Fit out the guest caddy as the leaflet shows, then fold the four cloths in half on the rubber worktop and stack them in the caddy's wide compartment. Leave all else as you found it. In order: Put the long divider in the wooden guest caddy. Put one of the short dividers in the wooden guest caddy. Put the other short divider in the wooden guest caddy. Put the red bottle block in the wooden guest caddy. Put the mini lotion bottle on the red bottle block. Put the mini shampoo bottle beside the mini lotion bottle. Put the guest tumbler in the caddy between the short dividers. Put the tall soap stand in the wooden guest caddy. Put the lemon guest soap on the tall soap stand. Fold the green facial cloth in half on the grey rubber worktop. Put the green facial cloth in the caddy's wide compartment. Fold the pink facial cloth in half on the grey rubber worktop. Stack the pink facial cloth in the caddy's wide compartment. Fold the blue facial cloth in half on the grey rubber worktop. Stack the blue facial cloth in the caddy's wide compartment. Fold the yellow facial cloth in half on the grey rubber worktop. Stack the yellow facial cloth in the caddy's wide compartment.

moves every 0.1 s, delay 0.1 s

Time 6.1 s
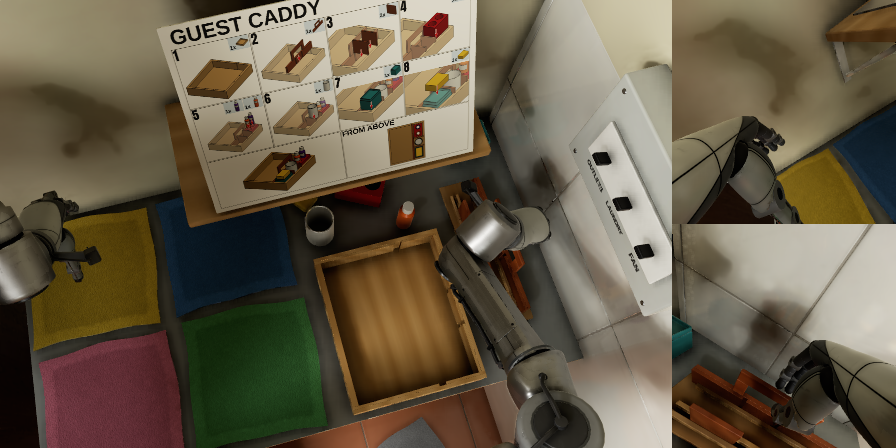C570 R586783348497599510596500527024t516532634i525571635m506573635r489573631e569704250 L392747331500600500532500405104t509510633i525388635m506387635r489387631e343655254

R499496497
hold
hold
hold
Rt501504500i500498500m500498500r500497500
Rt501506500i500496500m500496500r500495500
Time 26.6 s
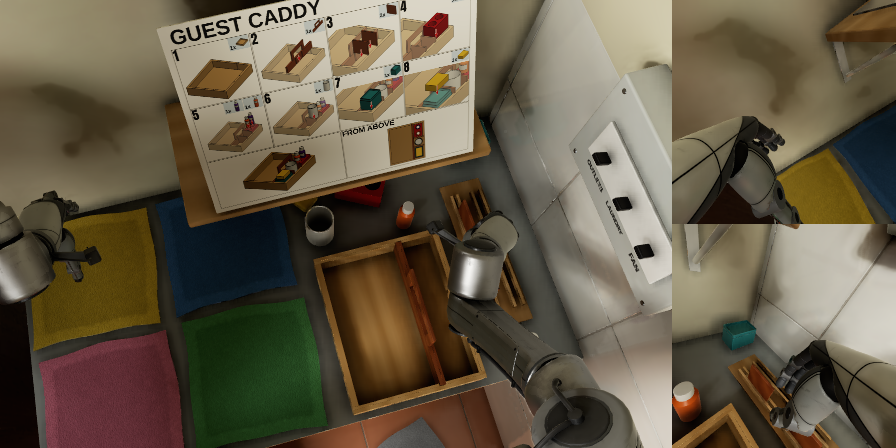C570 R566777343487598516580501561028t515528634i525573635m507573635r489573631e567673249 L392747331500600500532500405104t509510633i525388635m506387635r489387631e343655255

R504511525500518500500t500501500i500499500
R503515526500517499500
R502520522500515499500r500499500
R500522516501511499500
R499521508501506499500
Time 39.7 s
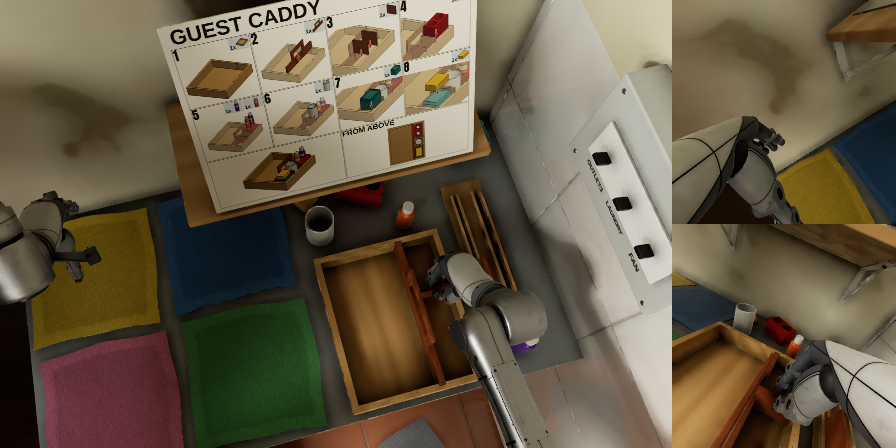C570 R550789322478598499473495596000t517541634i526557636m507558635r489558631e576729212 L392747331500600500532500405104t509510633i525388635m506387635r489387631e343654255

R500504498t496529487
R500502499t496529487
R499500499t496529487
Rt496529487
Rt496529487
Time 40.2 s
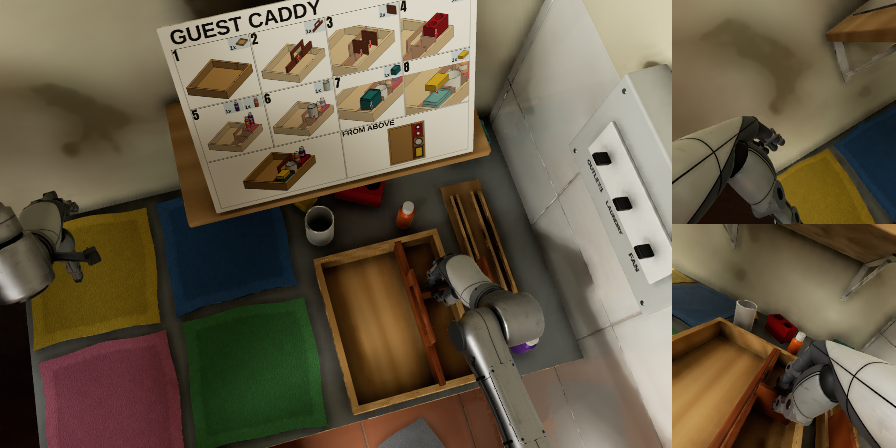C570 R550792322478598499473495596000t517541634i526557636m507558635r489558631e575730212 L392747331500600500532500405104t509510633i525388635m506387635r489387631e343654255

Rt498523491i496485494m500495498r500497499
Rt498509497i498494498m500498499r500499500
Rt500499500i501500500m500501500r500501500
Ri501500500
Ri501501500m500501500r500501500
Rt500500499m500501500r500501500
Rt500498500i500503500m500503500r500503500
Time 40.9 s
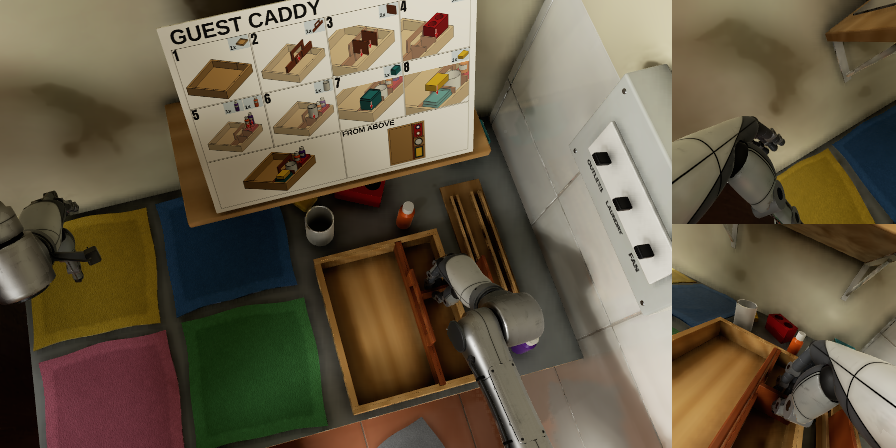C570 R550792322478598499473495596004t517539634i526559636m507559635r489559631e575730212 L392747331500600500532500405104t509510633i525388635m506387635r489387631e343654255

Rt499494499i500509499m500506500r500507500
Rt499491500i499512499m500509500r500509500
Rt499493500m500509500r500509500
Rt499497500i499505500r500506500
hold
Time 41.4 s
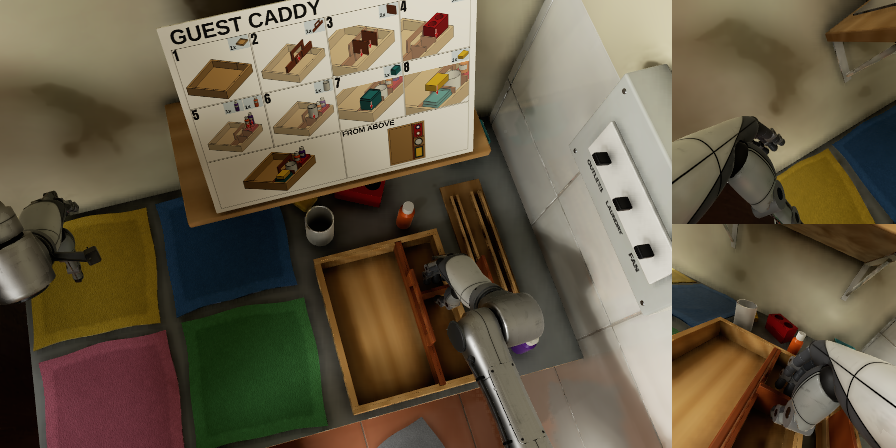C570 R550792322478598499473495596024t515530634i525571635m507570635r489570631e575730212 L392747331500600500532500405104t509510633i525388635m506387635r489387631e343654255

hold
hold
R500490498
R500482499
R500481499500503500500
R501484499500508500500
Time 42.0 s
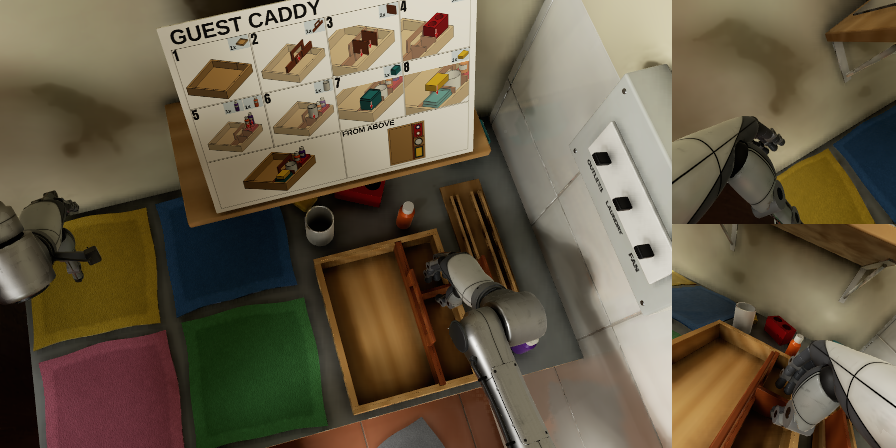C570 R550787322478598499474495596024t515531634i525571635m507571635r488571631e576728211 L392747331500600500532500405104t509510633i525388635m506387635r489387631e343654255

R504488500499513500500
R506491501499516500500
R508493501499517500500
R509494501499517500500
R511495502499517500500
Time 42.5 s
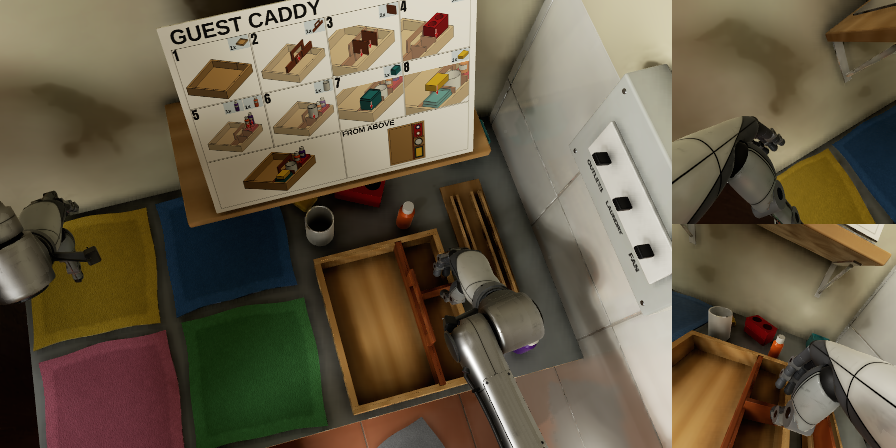C570 R553783323478598503497497600024t515531634i525571635m507571635r489571631e576729209 L392747331500600500532500405104t509510633i525388635m506387635r489387631e343654255

R512496502499516500500
R512496502499516500500
R512496502499517499500
R512497502499517499500
R511498502499517500500
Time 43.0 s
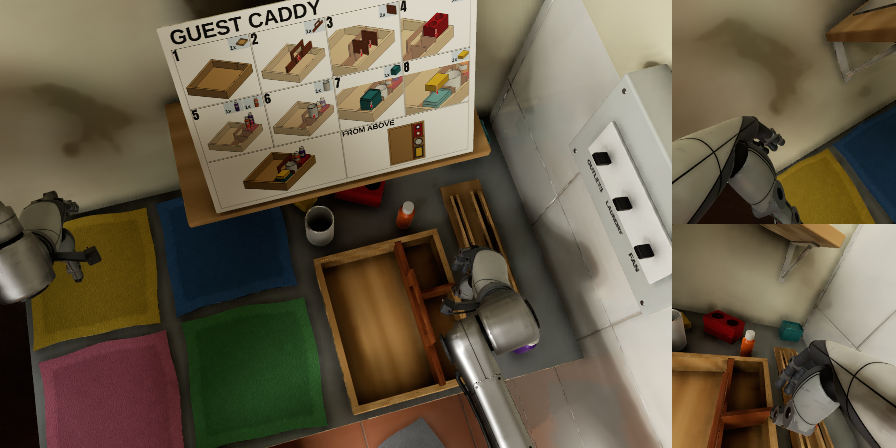C570 R560781325480598507529499596024t515531634i525571635m507571635r489571631e574735208 L392747331500600500532500405104t509510633i525388635m506387635r489387631e343654255

R511498502499517500500
R510499502500517499500
R510500502500517499500
R510499502500516499500
R510500502500516500500e495507511
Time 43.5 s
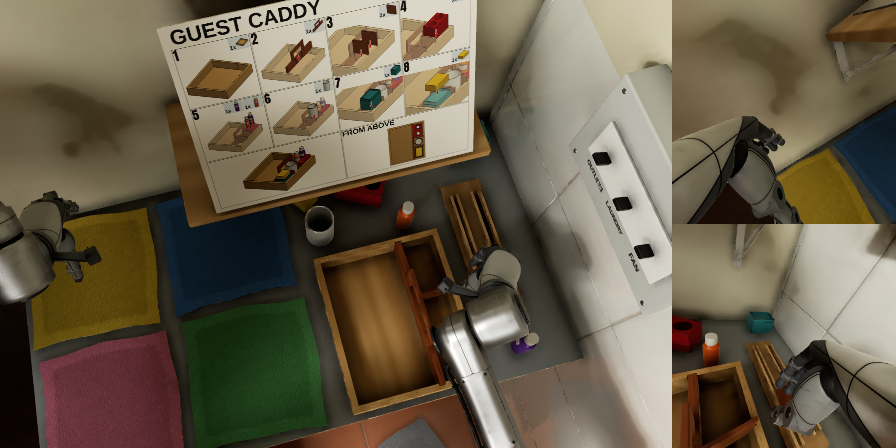C570 R566781327483598512559500581024t515531634i525571635m507571635r489571631e570742211 L392747331500600500532500405104t509510633i525388635m506387635r489387631e343654255

R511501502500517500500
R511501502500517499500
R510502502500517499500
R509503501500517500500
R508504501500517500500
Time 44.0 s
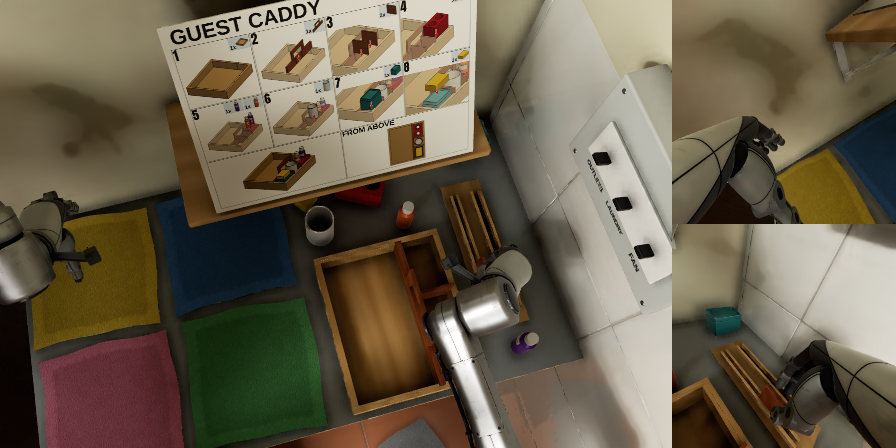C570 R573782329488598517582500558024t515531634i525571635m507571635r489571631e567747217 L392747331500600500532500405104t509510633i525388635m506387635r489387631e343654255

R506504501500516500500
R505506501499516499500
R503510500499513499500
R502513500500509500500e493507509
R501516499500505500500e494506505
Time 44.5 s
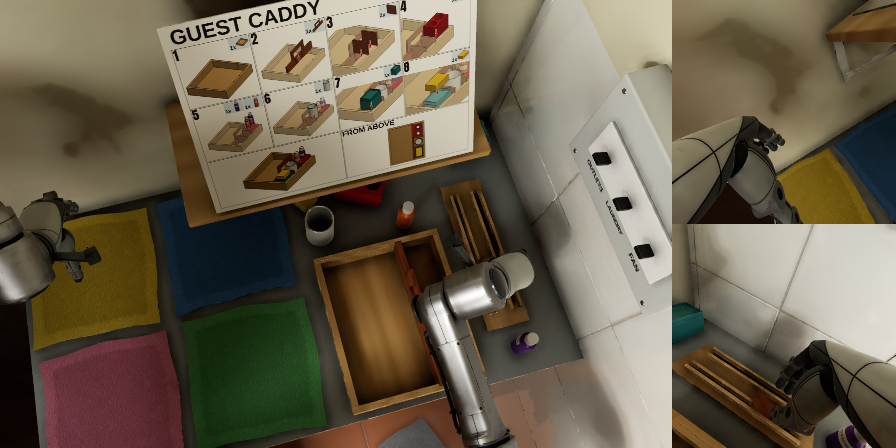C570 R577786330493598519595500531024t515531634i525571635m507571635r489571631e561752224 L392747331500600500532500405104t509510633i525388635m506387635r489387631e343654255

R500516498e495506502
R499509498
hold
R499499499
hold
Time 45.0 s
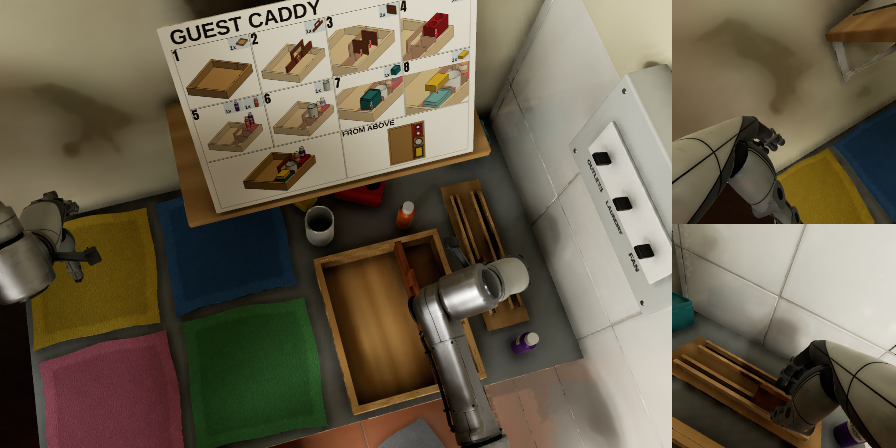C570 R577793330494598520596500527024t515531634i525571635m507571635r489571631e560754224 L392747331500600500532500405104t509510633i525388635m506387635r489387631e343654255

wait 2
Rt500503500i500497500m500497500r500497500
Rt501504500i500495500m500496500r500495500
Rt501504500i500495500m500496500
Rt501504500i500495500m500496500r500495500
Ri500495500m500496500r500495500
Rt500503500i500495500m500496500r500495500
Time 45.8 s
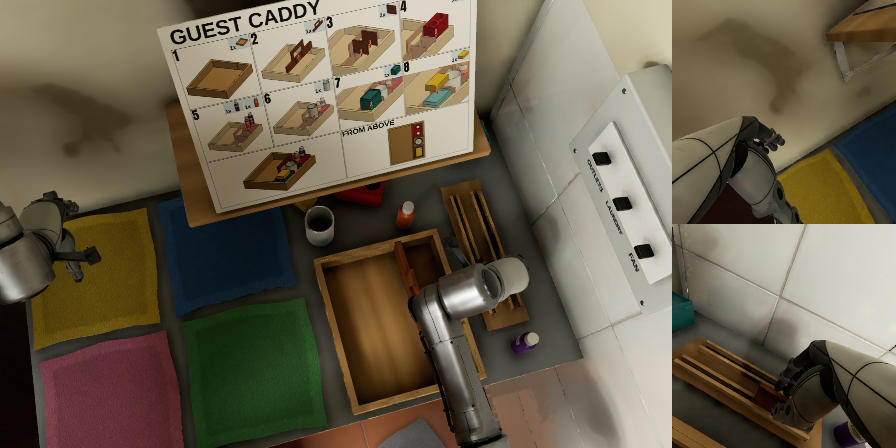C570 R577793330494598520596500527013t516535634i525565636m507566635r489565631e560754224 L392747331500600500532500405104t509510633i525388635m506387635r489387631e343655255

Rt500503500i500495500m500495500r500495500
Rt500503500i500494500m500495500r500495500
Rt500503500i500494500m500495500r500495500
Rt501503500m500495500r500496500
Rt500501500i499498499m499500500r500496500
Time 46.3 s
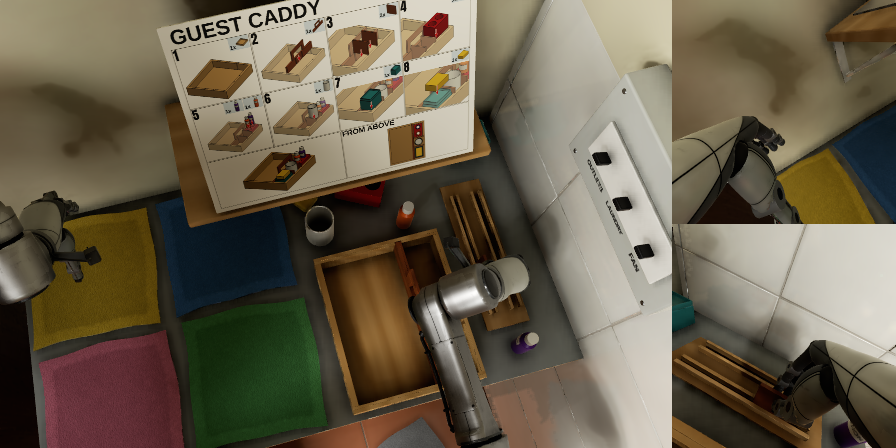C570 R577793330494598520596500527004t516538634i525558636m507559635r489558631e560754224 L392747331500600500532500405104t509510633i525388635m506387635r489387631e343655255

Rt501512496i498493497m499498499r500496500
Rt502523491i497488494m499496497r500497499
Rt504530486i497484492m500493496r500495498
Rt503528487r500494497
Rt503528488i496483493
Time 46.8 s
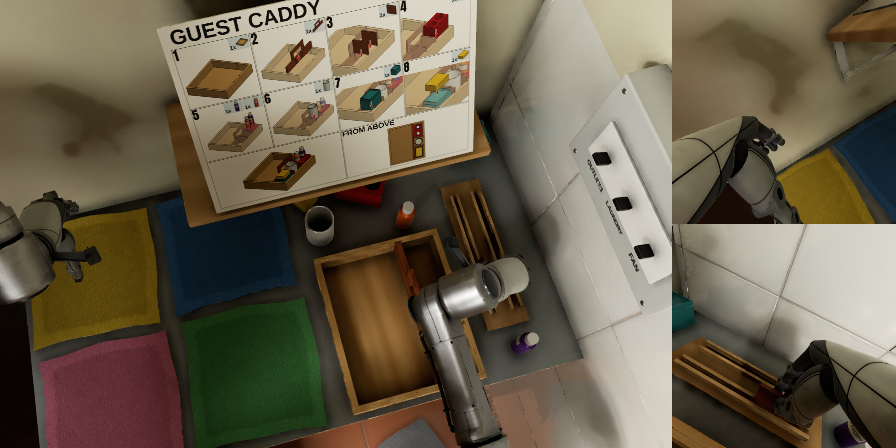C570 R577793330494598519596500527001t517540634i525557635m506557634r488556632e560754224 L392747331500600500532500405104t509510633i525388635m506387635r489387631e343655255

Rt503528488
Rt503528488i497483493r501494497
Rt503528488i502483492
R500495498t502528488
R500489499t502528488i497484493
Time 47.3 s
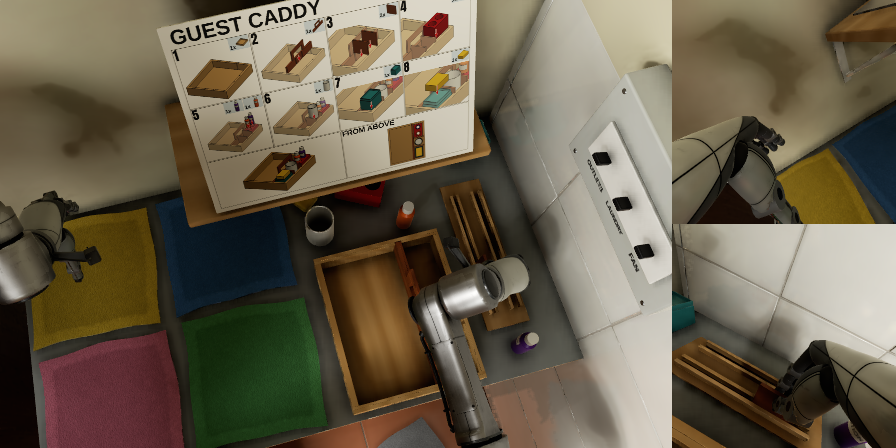C570 R577793330494598520596500527000t517540634i524556636m507557634r489556632e560754224 L392747331500600500532500405104t509510633i525388635m506387635r489387631e343655255

R499482498t502528488
R499476497500498500500t502528488
R497473493500494500500t502528488
R493473488500490500500t502528488
R491477486500487500500t502528488e513487483
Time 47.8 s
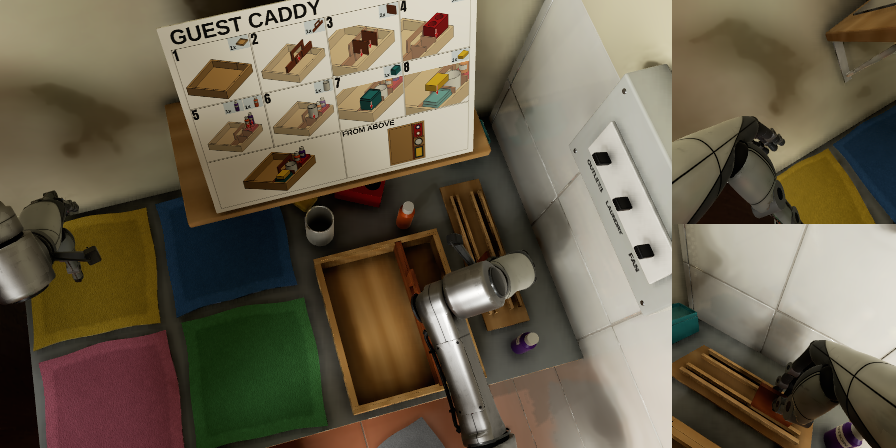C570 R577783329493598519595500531000t517540634i526557636m507557634r489556632e562751223 L392747331500600500532500405104t509510633i525388635m506387635r489387631e343654255

R491486486500485500500t502528488e512488481
R492492488500485500500t502528488e509491482
R492494489500484500500t502528488
R492496490500484501500t502528488
R491497490500484501500t502528488
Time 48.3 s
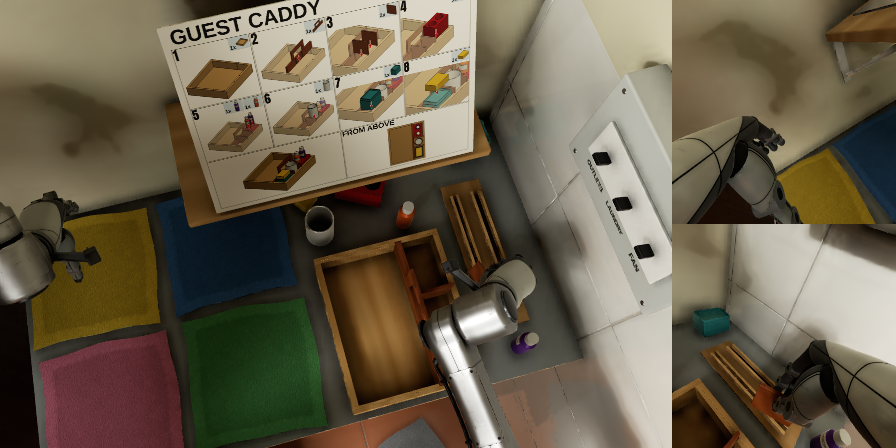C570 R571776322488598516581500559000t517540634i526557636m507557634r489556632e569745210 L392747331500600500532500405104t509510633i525388635m506387635r489387631e343655255

R491496490501483500500t502528488m499494498
R492496490501483500500t502528488
R492497490500484501500t502528488
R492497491500484501500t502528488
R492498491500484500500t502528488r500494497
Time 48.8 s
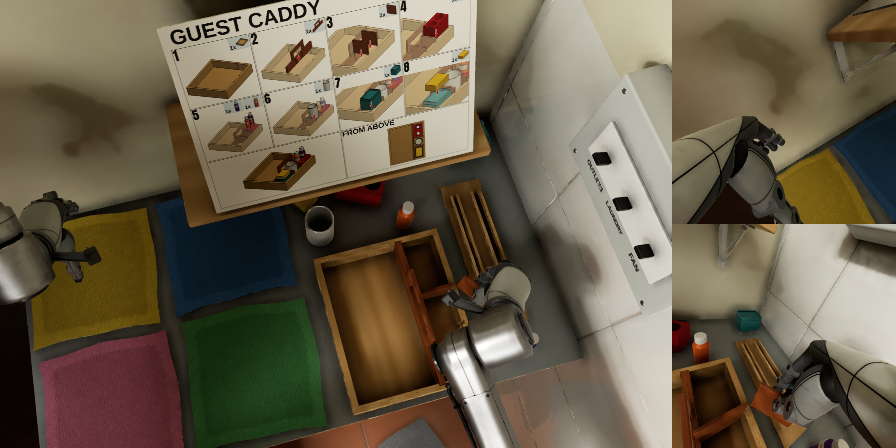C570 R567775318484598513561500579000t517540634i526557636m506557635r489556632e571741203 L392747331500600500532500405104t509510633i525388635m506387635r489387631e343655255

R492498491500484500500t502528488e507485490
R492498491501484500500t502528488
R492499490501484500500t502528488
R492500490501483500500t502528488
R492500491501483501500t502528488
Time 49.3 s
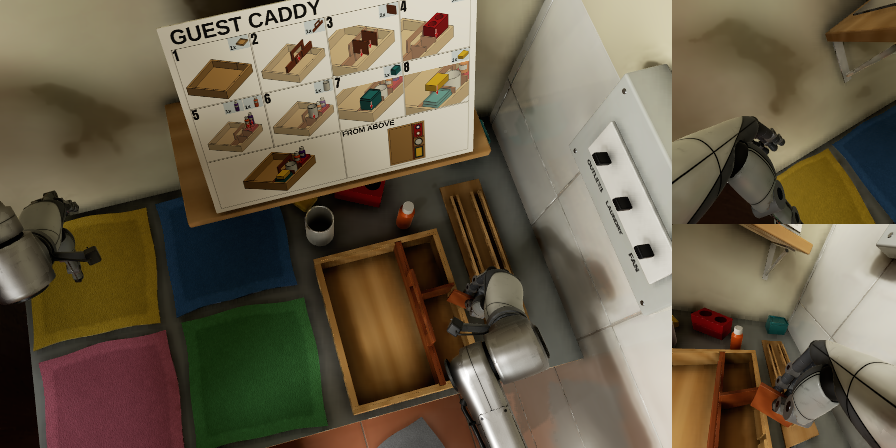C570 R563775313481598508534499594000t517540634i526557636m506557635r489556632e574734197 L392747331500600500532500405104t509510633i525388635m506387635r489387631e343655255

R493500492501484501500t502528488
R493501492501484500500t502528488
R493502491502484500500t502528488
R492503491502484500500t502528488
R492503491501484500500t502528488
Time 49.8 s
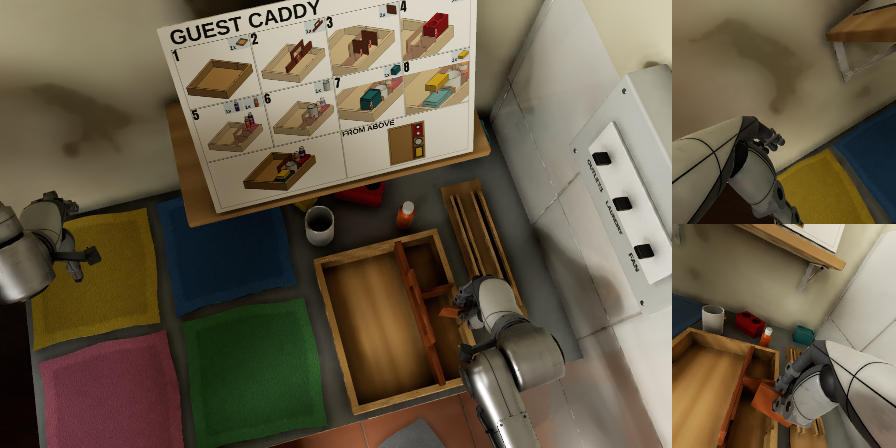C570 R559776309479598503503497600000t517540634i526557636m506557635r489556632e577727193 L392747331500600500532500405104t509510633i525388635m506387635r489387631e343655255

R493504492501484500500t502528488i495483492
R494503493501486501500t502528488
R495502494501489501500t502528488
R497501496500493500500t503528488i494484493
R498500497500497500500t503528488
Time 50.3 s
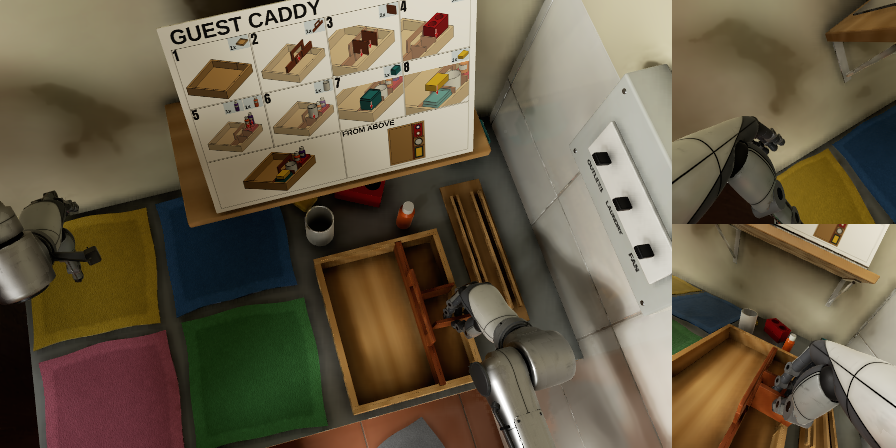C570 R555779306478598500476495597000t517540634i528556636m506557635r489556632e578723194 L392747331500600500532500405104t509510633i525388635m506387635r489387631e343655255

Rt503528488
Rt503528488
Rt503528488i494483492
Rt503528488
Rt503528488
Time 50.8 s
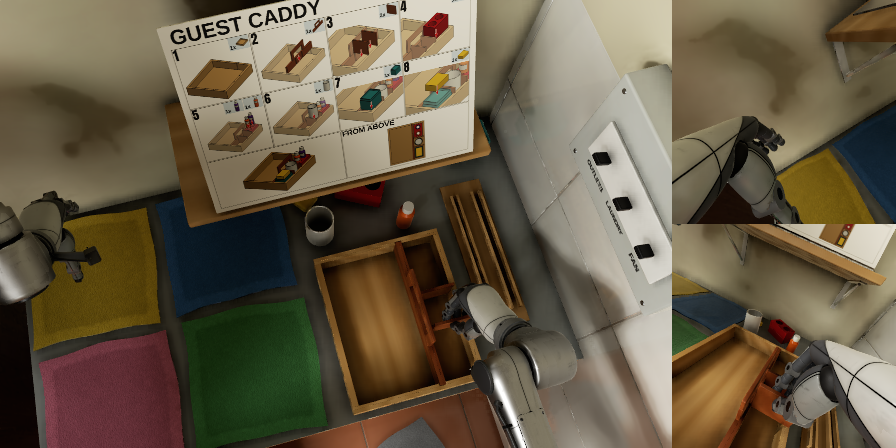C570 R555779305478598499473495596000t517540634i527556636m506556635r489556631e578723194 L392747331500600500532500405104t509510633i525388635m506387635r489387631e343655255

Rt503528488
Rt503528488
Rt503528488
R499499499t503528488
R498500499500499500500t503528488
R497501499t503528488
R497501499500499499500t503528488
R498500498500499499500t503528488
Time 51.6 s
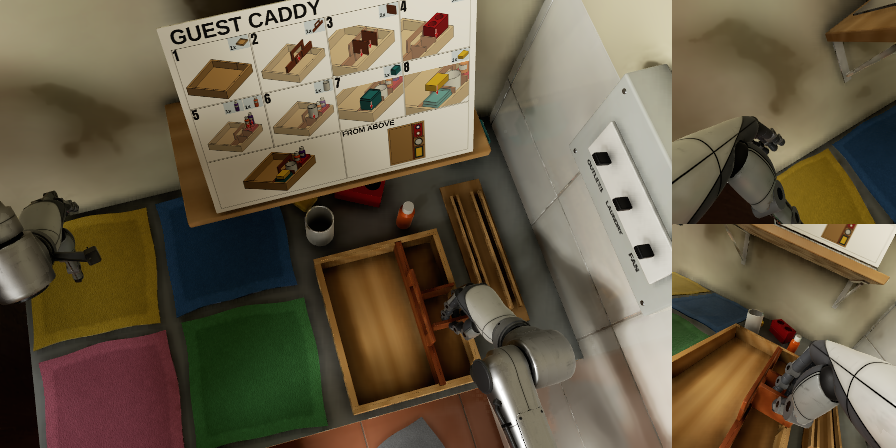C570 R555780305478598499472495596000t517540634i526556636m506556635r489556631e578724194 L392747331500600500532500405104t509510633i525388635m506387635r489387631e343655255

R499499498500499500500t503528488
R499499499t503528488
Rt503528488
R499499499t503528488
R499500498t503528488
R499501498t503528488
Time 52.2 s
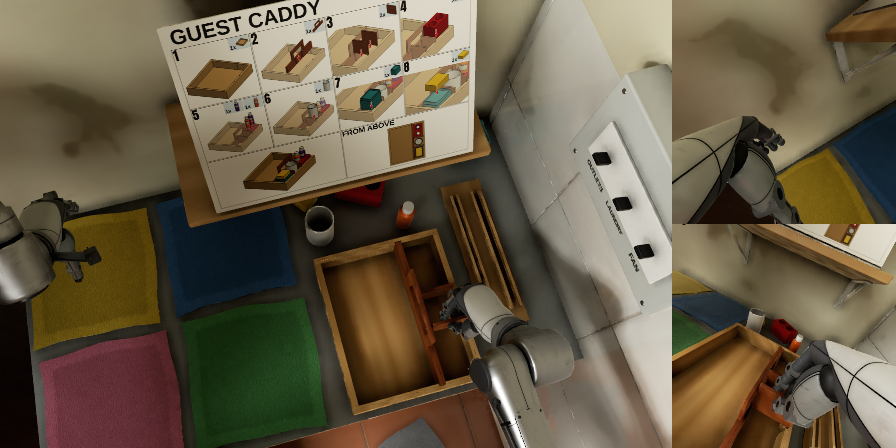C570 R554780305479598498471495596000t517540634i526556636m506556635r489556631e578724195 L392747331500600500532500405104t509510633i525388635m506387635r489387631e343655255

R500501499t503528488
R500502499t503528488i495482491
R499503499t503528488r500494497
R500504498t503528488i496482492
R500503498t503528488i502484493
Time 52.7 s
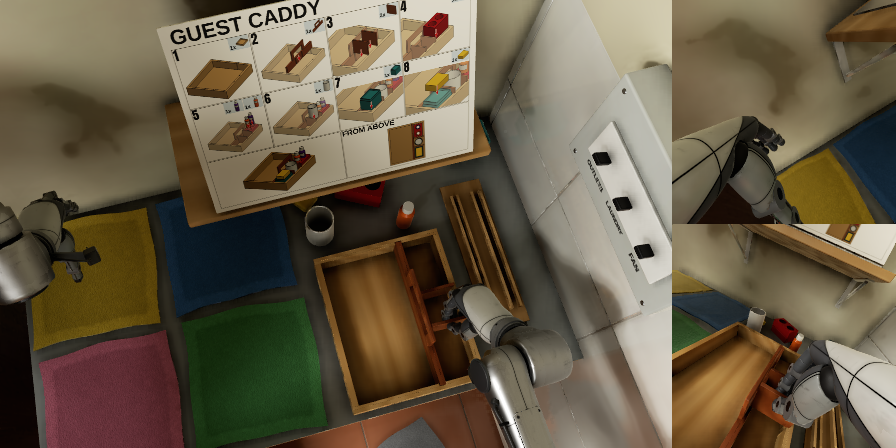C570 R554782305479598498471495595000t517540634i519556635m506556635r489555631e578725195 L392747331500600500532500405104t509510633i525388635m506387635r489387631e343655255

R500502498t502528488
Rt502528488i494483492
Rt502528488
Rt502528488
Rt503528488
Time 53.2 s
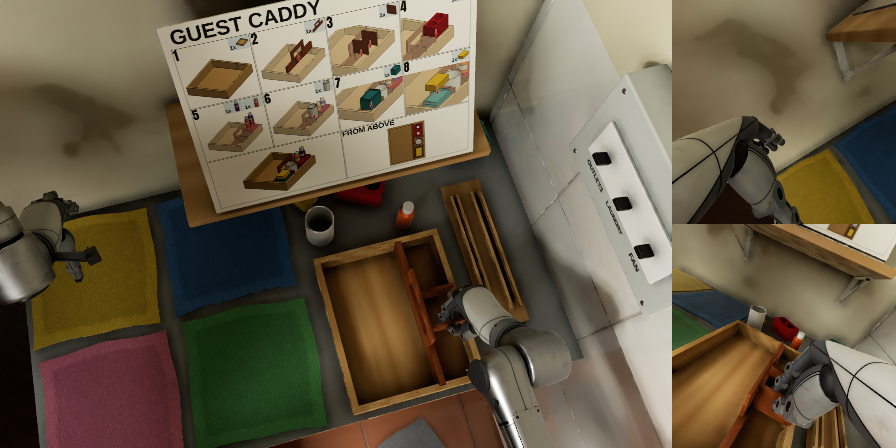C570 R554783305479598498471495596000t517539634i528556636m506556635r488555631e577725195 L392747331500600500532500405104t509510633i525388635m506387635r489387631e343655255

R499500499t503528488i493483492
R499502499t503528488
R500504499t503528487
R500507499t503528488i500483493
R500509499t502528488i502484493
